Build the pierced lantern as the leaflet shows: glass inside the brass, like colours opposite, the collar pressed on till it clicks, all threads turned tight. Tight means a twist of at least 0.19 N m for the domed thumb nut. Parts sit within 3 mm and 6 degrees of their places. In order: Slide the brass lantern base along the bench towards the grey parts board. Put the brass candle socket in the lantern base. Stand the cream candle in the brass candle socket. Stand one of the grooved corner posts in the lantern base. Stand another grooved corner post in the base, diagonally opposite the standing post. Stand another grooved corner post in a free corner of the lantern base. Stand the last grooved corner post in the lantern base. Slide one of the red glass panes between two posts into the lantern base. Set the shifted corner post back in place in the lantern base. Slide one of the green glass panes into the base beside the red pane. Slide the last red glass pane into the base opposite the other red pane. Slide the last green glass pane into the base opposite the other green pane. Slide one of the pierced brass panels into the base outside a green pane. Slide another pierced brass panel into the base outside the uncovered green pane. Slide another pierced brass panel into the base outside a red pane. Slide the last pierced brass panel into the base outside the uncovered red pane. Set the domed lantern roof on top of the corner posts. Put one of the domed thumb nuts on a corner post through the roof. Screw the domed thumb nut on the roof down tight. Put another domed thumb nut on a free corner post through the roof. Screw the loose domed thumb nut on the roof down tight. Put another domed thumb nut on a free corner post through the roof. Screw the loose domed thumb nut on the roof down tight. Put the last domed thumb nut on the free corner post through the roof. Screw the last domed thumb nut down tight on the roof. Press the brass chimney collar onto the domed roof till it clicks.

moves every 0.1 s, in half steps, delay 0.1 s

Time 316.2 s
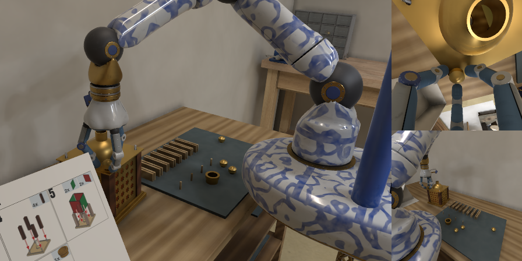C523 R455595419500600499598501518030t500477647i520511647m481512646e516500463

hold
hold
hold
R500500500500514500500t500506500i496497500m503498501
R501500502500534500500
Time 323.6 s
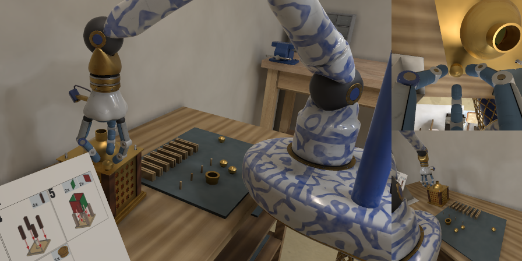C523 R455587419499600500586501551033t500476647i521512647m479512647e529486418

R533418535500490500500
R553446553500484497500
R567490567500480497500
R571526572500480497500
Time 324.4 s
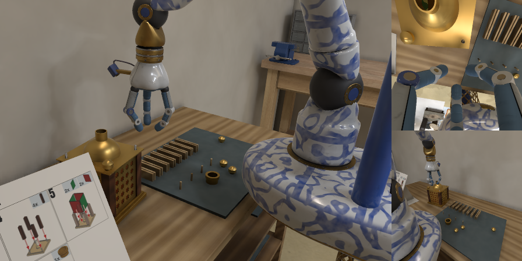C523 R478582443499600500571501571033t500476647i521512647m479512647e545474432

R569548570500480497500
R569548570502478499500
R571550569502478499500
R571550569500480500500
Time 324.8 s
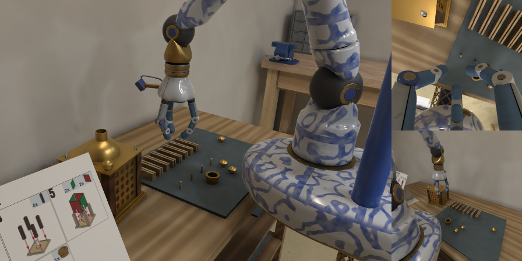C523 R493593458500600499559501581033t500476647i521512647m479512647e546473438

R568550568500480500500
R569548570502480499500
R569548570502478499500
R568550568500478500500
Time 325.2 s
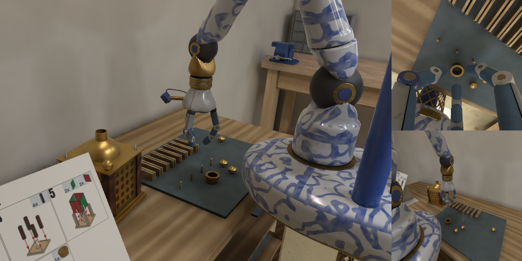C523 R508604473500600500546501589033t500476647i521512647m479512647e544474447

R569550570500478500500
R567548567502480499500
R561542559502482499500
R548536546500486500500
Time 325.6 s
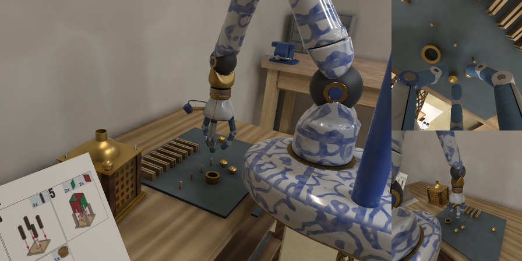C523 R522614488500600500532500595033t500476647i521512647m479512647e542478462

R531528532500490500500
R517520517
hold
hold
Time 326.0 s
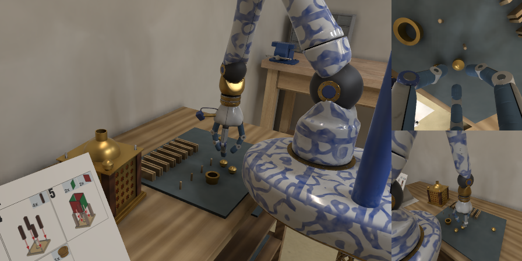C523 R528620494500600499527501596033t500476647i521512647m479512647e542481470

hold
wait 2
R498502501
hold
hold
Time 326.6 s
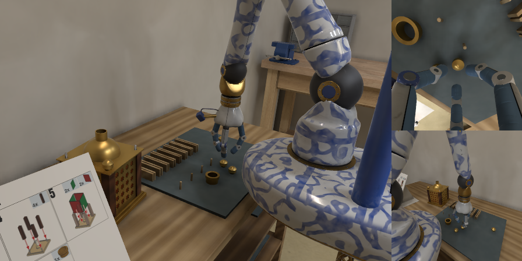C523 R527620494500600500527500596033t500476647i521512647m479512647e541481470

hold
R500512500
R498526501
R498534501501498502500
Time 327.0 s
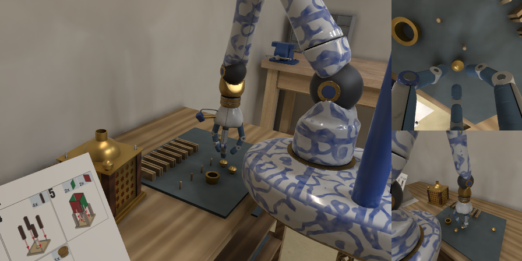C523 R527621494500600500527500596033t500476647i521512647m479512647e541482471

R498538501501498502500
R500534500
R500524500
R499512498
